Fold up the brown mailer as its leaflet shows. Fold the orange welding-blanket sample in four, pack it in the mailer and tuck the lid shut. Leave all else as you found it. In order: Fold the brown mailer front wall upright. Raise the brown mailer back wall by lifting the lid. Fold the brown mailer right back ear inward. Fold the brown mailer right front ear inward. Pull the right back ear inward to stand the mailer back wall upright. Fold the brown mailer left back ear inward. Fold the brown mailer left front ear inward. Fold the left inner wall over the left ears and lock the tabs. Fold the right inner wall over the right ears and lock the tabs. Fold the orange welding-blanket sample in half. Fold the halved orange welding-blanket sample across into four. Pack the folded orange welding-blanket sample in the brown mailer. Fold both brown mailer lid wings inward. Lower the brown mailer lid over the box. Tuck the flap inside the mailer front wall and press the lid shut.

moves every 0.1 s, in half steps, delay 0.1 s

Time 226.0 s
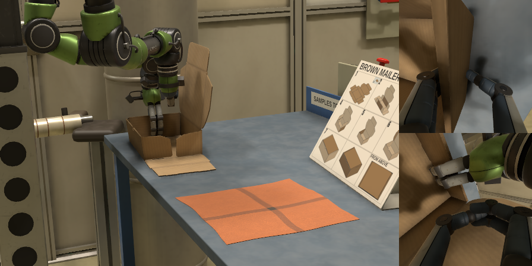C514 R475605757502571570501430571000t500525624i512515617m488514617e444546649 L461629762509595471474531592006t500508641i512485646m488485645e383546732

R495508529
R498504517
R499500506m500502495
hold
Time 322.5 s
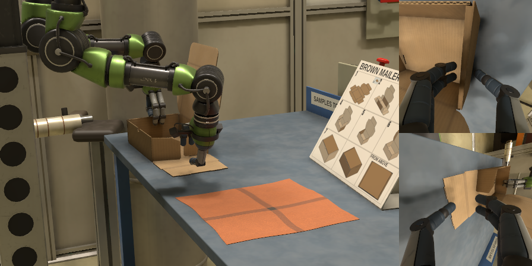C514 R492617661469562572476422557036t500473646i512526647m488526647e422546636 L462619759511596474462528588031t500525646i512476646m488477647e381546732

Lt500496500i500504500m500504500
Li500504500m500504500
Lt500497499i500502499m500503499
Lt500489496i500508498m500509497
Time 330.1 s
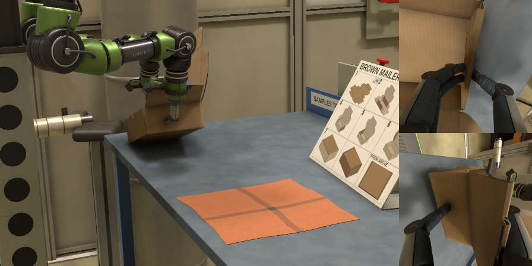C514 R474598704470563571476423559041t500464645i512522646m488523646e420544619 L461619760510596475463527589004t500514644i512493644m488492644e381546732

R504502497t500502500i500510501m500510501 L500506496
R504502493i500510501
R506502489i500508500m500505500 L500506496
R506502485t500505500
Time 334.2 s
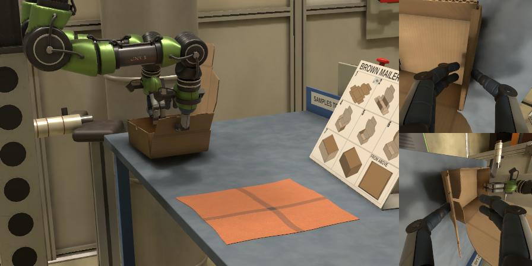C514 R482599686469561573476421557050t500466646i512533647m488533647e414543626 L462619756511596475463527589022t500520644i512480646m488480646e381546733

L498482499
L500474500
L504464497m500499500
L506458494m500501500
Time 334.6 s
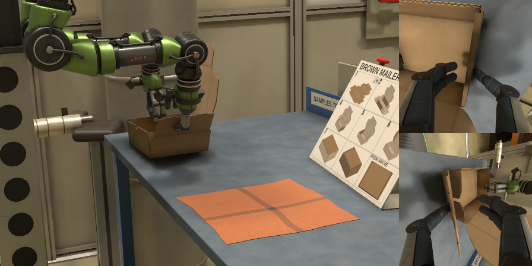C514 R482599686469561573476421557050t500466646i512533647m488533647e414543626 L462616756511596475463527589030t500524645i512477647m488477647e381546733

L510460485498500499500t500496499i500503499m500504499
L515470476496502498500t500497500i500503500m500504500
Rt500500499 L523482467494502499500t500496500i500505500m500504500
L525492459494502499500t500499500i500501500m500501500
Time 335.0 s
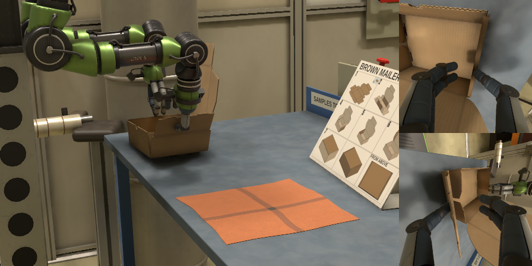C514 R482599686469561573476421557050t500466646i512533647m488533647e414543626 L464610754511596474463528588026t500522645i512478646m488479646e381546733

L528500454494500499500t500494498i500505498m500505498
L528504454495500497500t500496500i500504500m500505500
L529508456495502497500t500497501
L525516459495502497500t500498501i500502501m500503501
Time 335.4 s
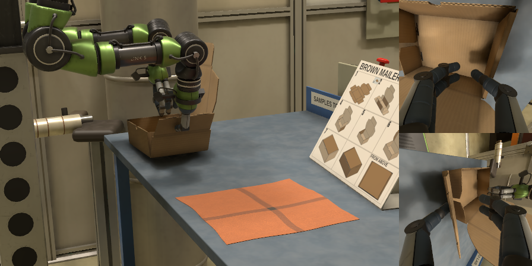C514 R482599686469561573476421557050t500466645i512533647m488533647e414543626 L469609747512595471464531588017t500518644i512482645m488483646e384546735

Rt500500501 L523526462t500497501i500504501m500504501
L522532464t500496500i500504500m500505500
L520538468498500499500t500496500i500505500
Rt500501500 L517542468t500495500i500505500m500506500
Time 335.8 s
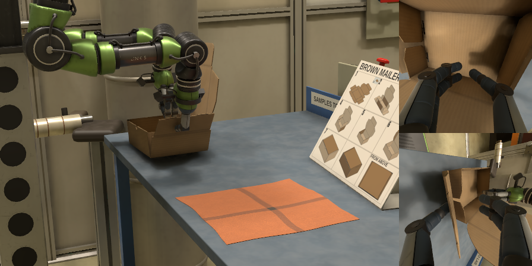C514 R482599686469561573476421557051t500465646i512533647m488533647e414543626 L474613740512594469465533587011t500515645i512486647m488488647e387547737

L515544472t500495500i500505500m500505500
L513544477t500495500i500505500m500505500
L510546482t500495500i500505500m500504500
L507546488t500499499i500501499m500502499
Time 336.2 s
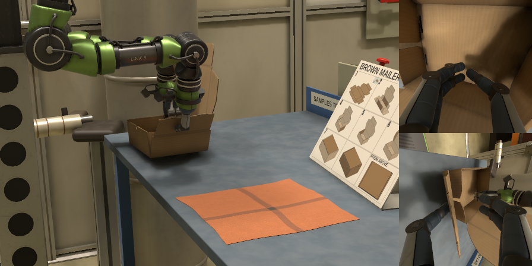C514 R482599686469561573476421557050t500465646i512533647m488533647e414543626 L477621735512594468465534587000t500509645i512491647m488493647e391547737

Rt500501500 L502540492t500494498i500505498m500506498
L499530497t500489494i500509496m500510495
L498520499t500485492i500512495m500513494
L498514499t500489495i500508497m500509496
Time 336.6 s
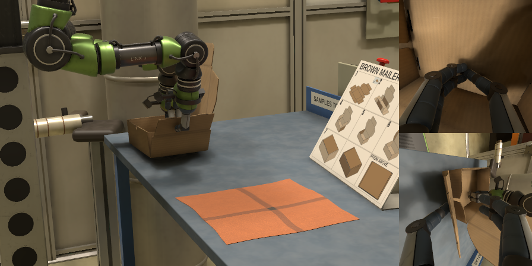C514 R482599686469561573476421557050t500466646i512533647m488533647e414543626 L478627733512594468465534587000t500506644i512495646m488496646e394547737

L498512499t500497499i500502499m500504498
L498510499t500501501i500499501m500501500
L500508500t500501501m500501500
L498508499m500501500
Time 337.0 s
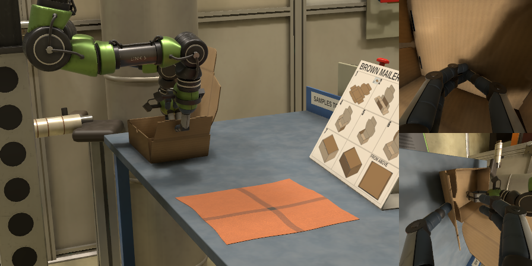C514 R482599686469561573476421557050t500466646i512533647m488533647e414543626 L478630733513594468465534587000t500503643i512496645m488497646e394547737

L498510499t500497498i500505497m500505497
Rt500502499 Lt500491495i500509495m500510495
L498510499t500490494i500510495m500512494
Lt500490495
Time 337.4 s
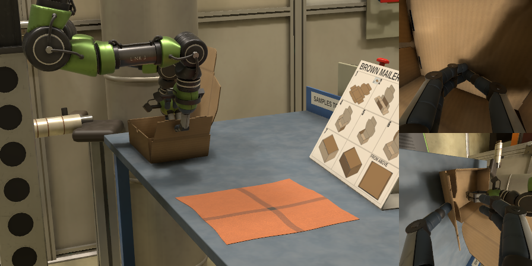C514 R481599686469561573476421557050t500466646i512533647m488533647e414543626 L478630733513594468465534587000t500502643i512496645m488496646e394547737

Li500509496
hold
hold
R498498504t500502500i500498500m500498500
R494496506500502500500t500505499i500496499m500495499
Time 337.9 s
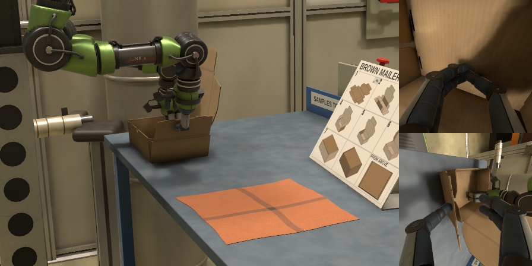C514 R481599686469561573476421556049t500467645i512533647m488533647e414543626 L478631733513594468465534587000t500502642i512497645m488497645e394547737

R491496509t500509499i500493499m500493499
R489494508500504500500t500499501i500501500m500501500
R489496508500504500500m500502500
R488496509500504500500t500494502
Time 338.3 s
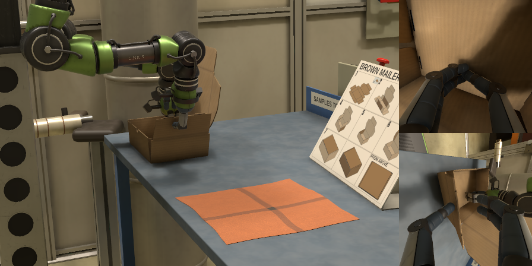C514 R480599687471561573477421557042t500470645i512529646m488529646e413543625 L478631733513594468465534587000t500502642i512497645m488497645e394547737

R488496509500504500500
R490494510500504500500t500501500i500499500m500499500
R492494511
R492496514t500503499
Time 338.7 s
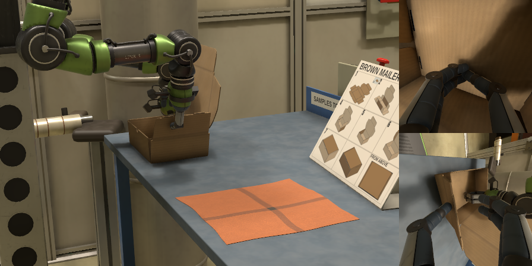C514 R478598688472561574478421558048t500466646i512532646m488531646e411542623 L478631733513594468465534587000t500502642i512497645m488497645e394547737

R494496515t500503499
R494496515
R495496513
R495496513t500502499
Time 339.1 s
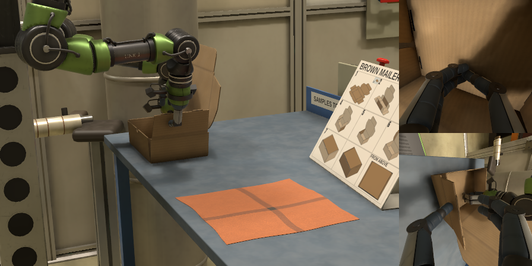C514 R477597691473561574478421558046t500468646i512531646m488530646e412542622 L478631733513594468465534587000t500502642i512497645m488497645e394547737

R495496513
R494496515t500501500
R494496515t500504500i500497500m500497500
R496498516t500506499i500496499m500496499
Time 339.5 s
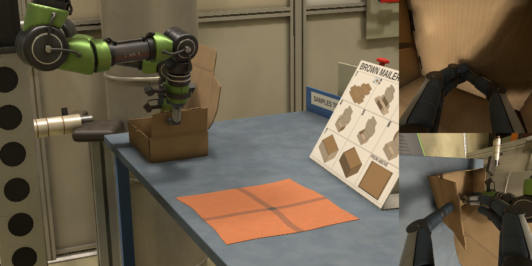C514 R476597693473561574478421558045t500468645i512531646m488530646e412542621 L478631733513594468465534587000t500502642i512497645m488497645e394547737

R497498514
R497498514t500499500i500500501m500501500
R495498513m500502501
R494498515t500497501i500502501
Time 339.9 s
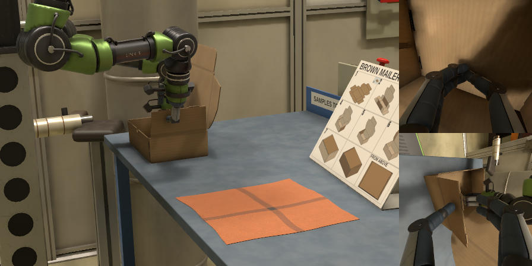C514 R476596695473561574478421558040t500471645i512528646m488527646e414542620 L478631733513594468465534587000t500502642i512497645m488497645e394547737

R494500515t500498501
R494500515t500500501i500499500
R494502515
R494502515t500501500i500499500m500499500
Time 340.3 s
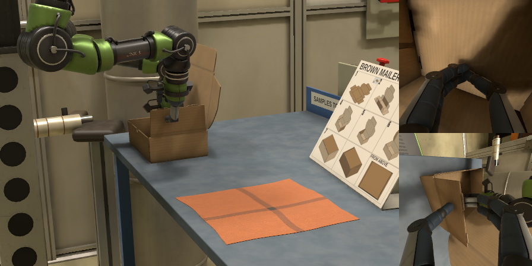C514 R475596697473562574478421558043t500469646i512529647m488529646e415543619 L478631733513594468465534587000t500502642i512497645m488497645e394547737

R494502515t500501500
R494502515t500501500
R494502515
R494502515
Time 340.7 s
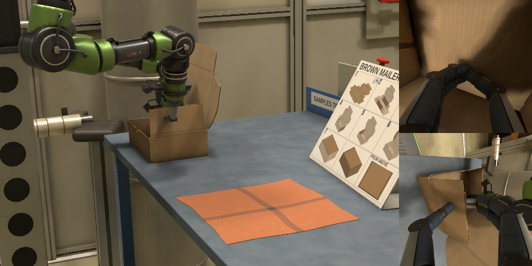C514 R474597700473562574478421558041t500470646i512528647m488528646e416543618 L478631733513594468465534587000t500502642i512497645m488497645e394547737

R494500515
R494502515
R494504515
R494504515
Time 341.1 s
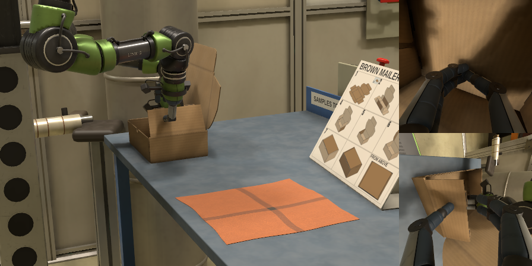C514 R473597702473562574478421558042t500470646i512528647m488528646e417543618 L478631733513594468465534587000t500502642i512497645m488497645e394547737

R495506513
R497506514t500502499
R497508514t500503499i500498499m500499500
R497508514t500506499i500495499m500496500
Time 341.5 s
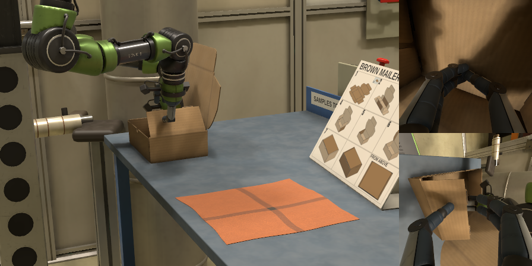C514 R472598704473562574478421558041t500470645i512528647m488528646e418543617 L478631733513594468465534587000t500502642i512497645m488497645e394547737

R495510513t500509498i500493498m500494499
R495510513t500513497i500490498m500490498
R496512511t500518494i500486496m500486496
R497512510t500498502i500501501m500500501
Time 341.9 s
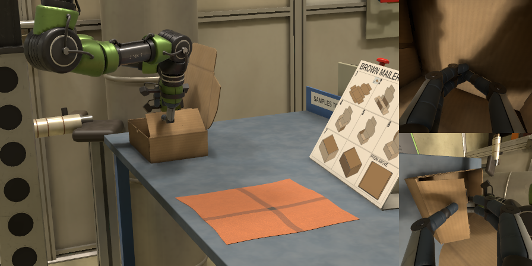C514 R472599706473562574478421558023t500480643i512520645m488521645e420544617 L478631733513594468465534587000t500502642i512497645m488497645e394547737

R496514507t500496503i500503502m500502502
R496514507498500499500t500489505i500506503m500505503
R497514505496500500500t500494503m500502501
R497514505494500499500t500502500i500497499m500496499
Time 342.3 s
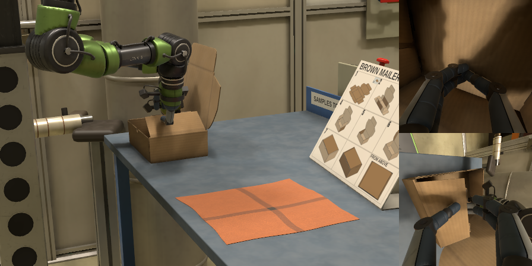C514 R471602707473562574478421558023t500481644i512521646m488521647e420544617 L478631733513594468465534587000t500502642i512497645m488497645e394547737

R497514505492500498500t500510497i500491498m500491497
R497516505490500497500t500513495i500488496m500488496
R499514506487500495500t500516493i500486495m500486495
R499514506483500493500t500510496i500490497m500490497
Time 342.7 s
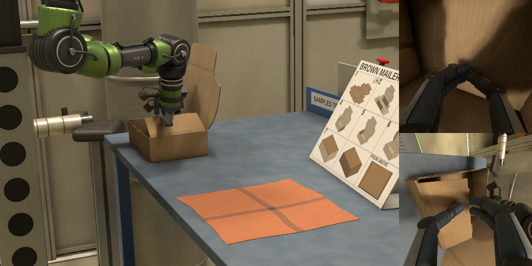C514 R471604707473565571477424561008t500489642i512514645m488514644e422544618 L478631733513594468465534587000t500502642i512497645m488497645e394547737

R499512506480500491500t500507498i500493498m500492498
R499512506475500491500t500505499i500494499m500493499
R498508504479500493500t500502501i500497500m500496500
Rt500497503i500501502m500500502
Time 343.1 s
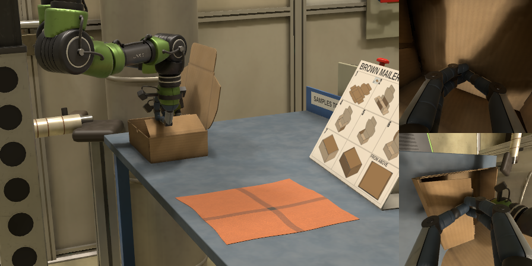C514 R471606708477574563474433569000t500498639i512506642m488506643e426545618 L478631733513594468465534587000t500502642i512497645m488497645e394547737

Rt500488506i500507504m500507504
R500502500t500489505
Rt500489505
Rt500491504
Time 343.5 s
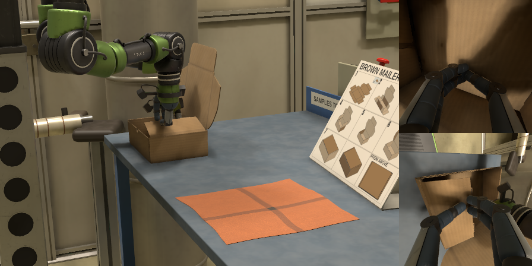C514 R471607708478578559473437573003t500491643i512511646m488511646e427545619 L478631733513594468465535587000t500502642i512497645m488497645e394547737

Rt500492503m500501500
Rt500492502
hold
hold
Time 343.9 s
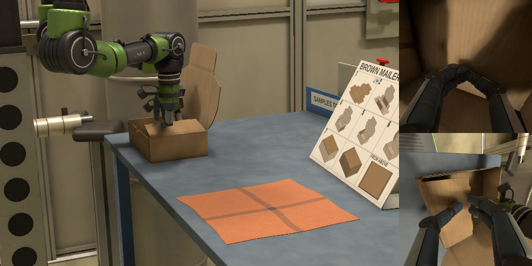C514 R471607708478578559473437573010t500486646i512512647m488512647e427545619 L478631733513594468465535587000t500502642i512497645m488497645e394547737

hold
hold
R500504500496502495500
R500506496487504491500t500497501
R499508493481506485500
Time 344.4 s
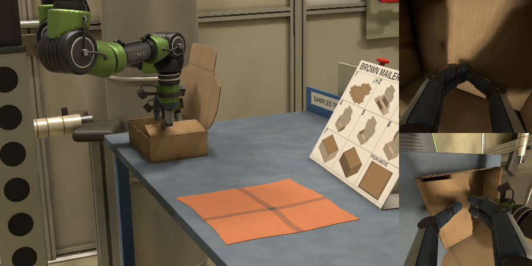C514 R471607708478578559473438573011t500485646i512512647m488512647e428545619 L478631733513594468465535587000t500502642i512497645m488497645e394547737

R498508495477506480500t500498501
R498506499472508476500t500497501i500502500m500501500
R497502501471508475500
R498500499470508472500t500495501m500502500
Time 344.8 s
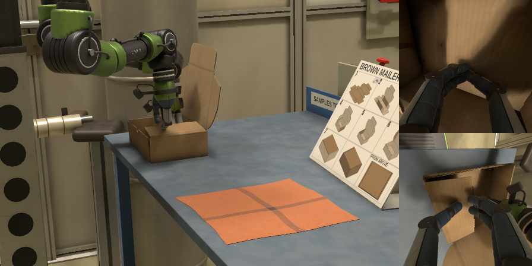C514 R471608707490587549470451582010t500485646i512513647m488513647e430545619 L478631733513594468465535587000t500502642i512497645m488497645e394547737

R499500497472506473500t500493501i500503500m500504500
R499500497472506471500t500494501i500501500m500502500
R499498497475504475500t500491501i500505500m500505500
R499498497479504477500t500493501i500502500m500502500
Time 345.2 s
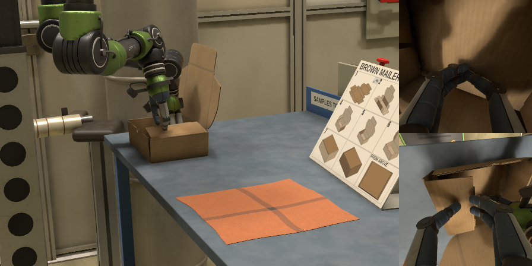C514 R471608706506594533467471590016t500482646i512515647m488515647e435546622 L478631733513594468465535587000t500502642i512497645m488497645e394547737

R500498496483502481500t500489500i500507500m500506500
R501498494489502483500t500500499i500504500m500503500
R501500494493500487500t500498499i500509500m500507500
R501500494499500490500t500502499m500504500
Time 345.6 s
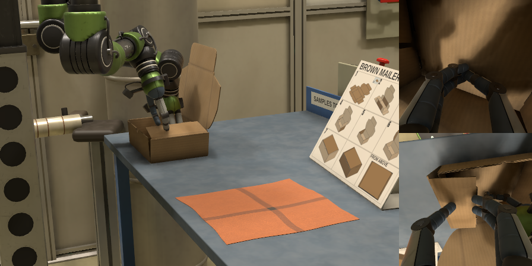C514 R472608705519596522466486593030t500473646i512520646m488520647e437547625 L478631733513594468465535587000t500502642i512497645m488497645e394547737

R502502492t500496500i500511500m500507500
R502502492t500499500i500507500m500503500
R502502492t500494500i500511500m500507500
R502504492t500498500i500506500m500503500
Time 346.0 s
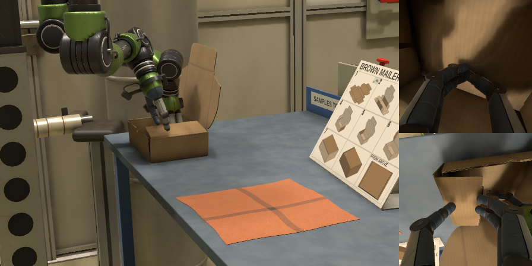C514 R472608704523595521465488593037t500473646i512529646m488525647e437547624 L478631733513594468465535587000t500502642i512497645m488497645e394547737

R501506494t500493500i500509500m500507500
R501506494t500497500i500504500m500503500
R502508496t500492500i500508500m500507500
R502510496
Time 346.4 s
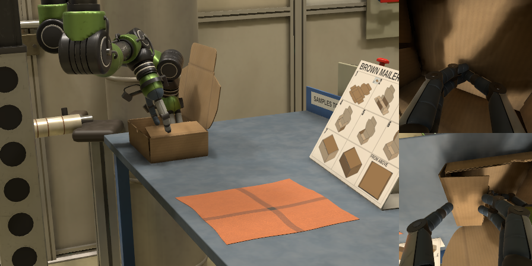C514 R472608702523595521465487593051t500467646i512538646m488532647e437546623 L478631733513594468465535587000t500502642i512497645m488497645e394547737

R501514498t500494500i500505500m500506500
R500514500502502501500t500497500
R500516500i500499500
R500516500502500501500t500499500m500502500
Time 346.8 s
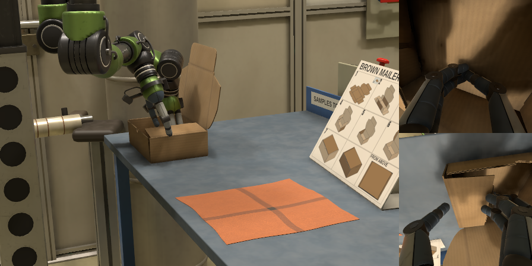C514 R473610702523595522465487593063t500461646i512545646m488537647e436546622 L478631733513594468465535587000t500502642i512497645m488497645e394547737

R500516500502500501500i500497500
R500514500i500496500
R500514500i500494501
R499514502i500494501
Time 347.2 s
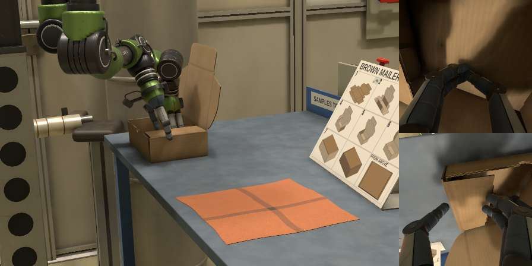C514 R473613702522595523466486593064t500460646i512544646m488539647e436546622 L478631733513594468465535587000t500502642i512497645m488497645e394547737

R499510502i500494501
Ri500495500
R500502500i500495500
hold
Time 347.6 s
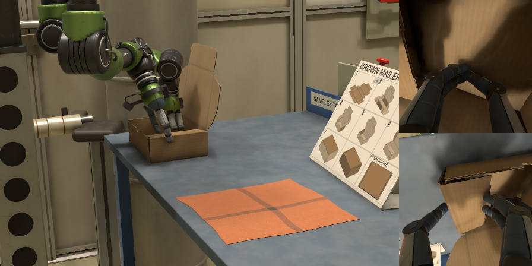C514 R472615702522595523466485593063t500460646i512540647m488539647e436546622 L478631733513594468465535587000t500502642i512497645m488497645e394547737

Ri500495500
Rm500497500
R500502500504500500500t500504500i500497500
R500502500506500501500t500508499i500494499m500494499
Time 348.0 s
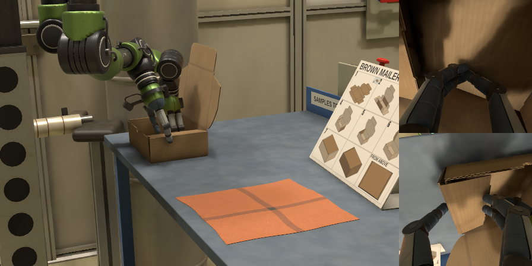C514 R472615702522595523466485593062t500460646i512539647m488539647e436546622 L478631733513594468465535587000t500502642i512497645m488497645e394547737

R501502498510500503500t500512498i500491499m500492499
R500502500511500504500
R501506498510500503500t500511498i500490499m500492499
R500510500508500502500i500491499m500493499
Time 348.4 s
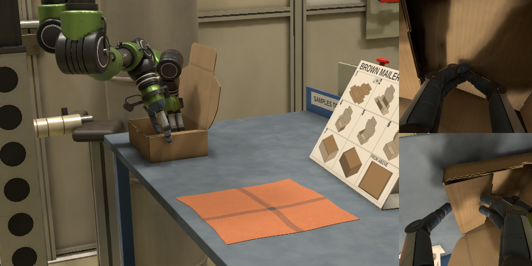C514 R473615702521594528466480592048t500467644i512534646m488531646e435546620 L478631733513594468465535587000t500502642i512497645m488497645e394547737

R499514502505498503500t500507500i500494500m500496500
R498516504505498503500t500503501i500497500m500500501
R498518504507500504500t500501501i500499500m500503501
R500518504508500502500t500501500i500501500
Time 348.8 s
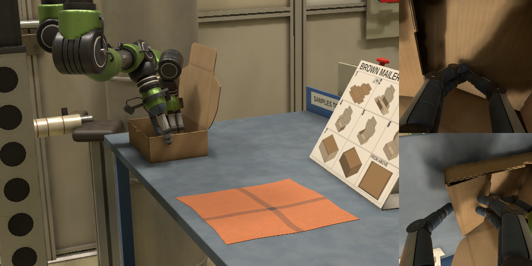C514 R473617701519593532466476591041t500470645i512529646m488526646e435546618 L478630733513594468465534587000t500502642i512497645m488497645e394547737

R501518503508500502500t500501500i500503500m500503500
R499518502506500501500t500501500i500501500m500501500
R499518502506500501500t500501500i500498500m500499500
R499518502507500499500t500499500i500499500m500499500
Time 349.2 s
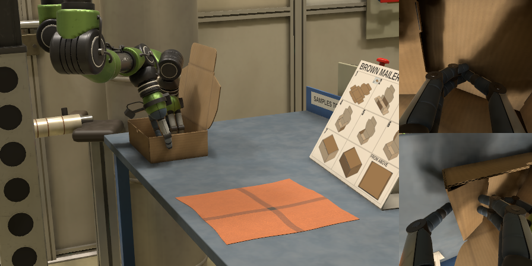C514 R473619701518592536467472590045t500468645i512532646m488529646e434545617 L478630733513594468465534587000t500502642i512497645m488497645e394547737

R500518500509500500500t500498500i500501500m500501500
R500518500509500500500i500501500m500502500
R501518498508500502500i500499500m500501500
R501518498508500502500t500501500
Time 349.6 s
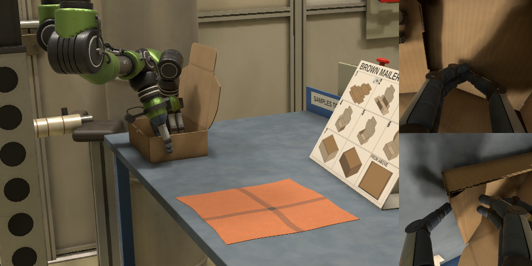C514 R473622701518590540467467588048t500466645i512533646m488529646e433545615 L478630733513594468465534587000t500502642i512497645m488497645e394547737

R501516498i500497500
R501512498504500502500
hold
Ri500497501
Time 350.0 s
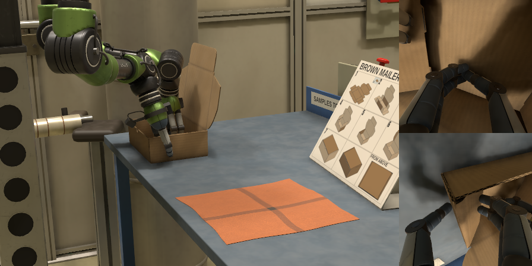C514 R473624701517588544467463587047t500466645i512532646m488530646e432544614 L478630733513594468465534587000t500502642i512497645m488497645e394547737

hold
hold
hold
Rt500502500m500501500
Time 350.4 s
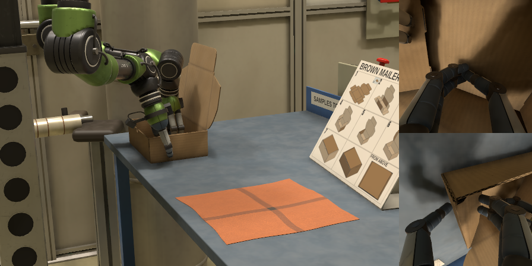C514 R473624701516588544468462587047t500467645i512532646m488530646e432544613 L478630733513594468465535587000t500502642i512497645m488497645e394547737

R500504500495500497500
R500506500494502494500m500499500
R500508500492502493500t500507499i500493499m500494499
R498508499492502493500t500512497i500489498m500490498
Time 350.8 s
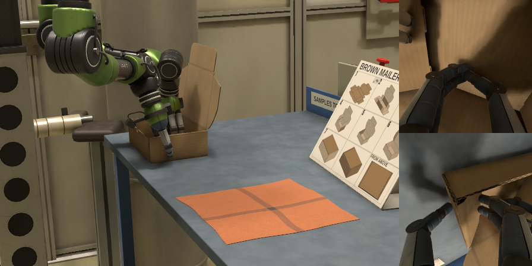C514 R473624701517589543467464587046t500468645i512531647m488530646e432545614 L478630733513594468465534587000t500502642i512497645m488497645e394547737

R500508500489500494500t500514496i500488497m500489497
R500506500489500494500t500514497i500487498m500489498
R499504502489500494500
R499504502492500493500t500512497i500491498m500492499
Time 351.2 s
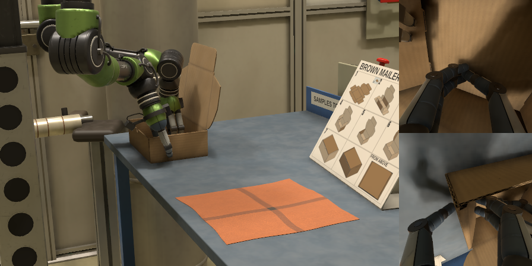C514 R473625700521590539467469589034t500474644i512525645m488523645e434545616 L478630733513594468465534587000t500502642i512497645m488497645e394547737

R499504502492500493500t500511498m500493499
R499504502491500495500t500508498i500495499m500495499
R499504502490500497500t500505500i500497500m500497500
R499504502490500497500i500498500
